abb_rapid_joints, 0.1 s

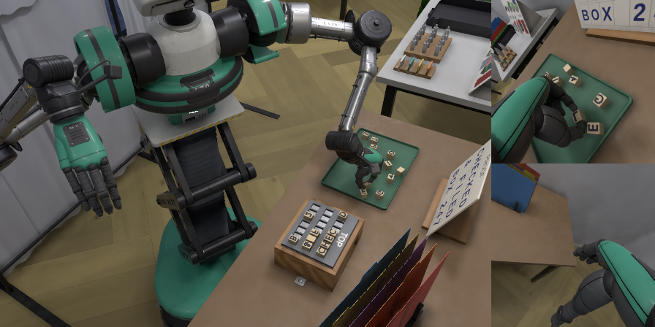R joints 24 71 23 139 80 -106 41, 352 -301 365, 0 0 -100, 100 0 0, 96, tips 15 -12 123, 21 106 124, 4 106 125, -13 107 122, -28 104 102. L joints 76 67 -101 116 50 -100 151, 375 357 29, 1 0 -100, 8 -100 0, 13, tips 15 -27 124, 16 -66 126, 6 -44 75, -10 -40 66, -21 -39 60. Torso joints 270. Base. Camera 983 -316 954, -64 31 -70, 48 88 -5
T_ROB_R: MoveAbsJ [23.7,70.6,23.4,139.2,80.0,-105.9,40.8], vmax, fine, tool0;
T_ROB_R: g_MoveTo 96.0;
T_ROB_R: Set_thumb [15.0,-12.1,123.1];
T_ROB_R: Set_index [21.1,105.7,124.2];
T_ROB_R: Set_middle [4.0,106.3,125.3];
T_ROB_R: Set_ring [-12.5,106.7,121.6];
T_ROB_R: Set_little [-28.1,104.4,102.2];
T_ROB_L: MoveAbsJ [76.2,67.3,-101.2,116.4,50.3,-99.8,150.6], vmax, fine, tool0;
T_ROB_L: g_MoveTo 12.7;
T_ROB_L: Set_thumb [15.3,-27.2,124.3];
T_ROB_L: Set_index [15.6,-65.8,125.5];
T_ROB_L: Set_middle [6.5,-43.9,74.5];
T_ROB_L: Set_ring [-10.0,-40.5,65.9];
T_ROB_L: Set_little [-21.1,-38.9,59.6];
Set_torso [269.6];
Set_base [0.0,0.0,0.0];

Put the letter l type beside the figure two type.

T_ROB_R: Set_thumb [14.9,-12.0,123.1];
T_ROB_R: Set_index [21.1,105.6,124.3];
T_ROB_R: Set_middle [3.9,106.3,125.3];
T_ROB_R: Set_ring [-12.6,106.7,121.6];
T_ROB_L: MoveAbsJ [76.0,67.1,-101.2,116.2,50.2,-99.6,150.7], vmax, fine, tool0;
T_ROB_L: g_MoveTo 7.2;
T_ROB_L: Set_thumb [15.3,-31.1,124.3];
T_ROB_L: Set_index [15.6,-61.0,125.5];
T_ROB_L: Set_middle [6.4,-43.9,74.6];
T_ROB_L: Set_little [-21.6,-38.7,59.5];
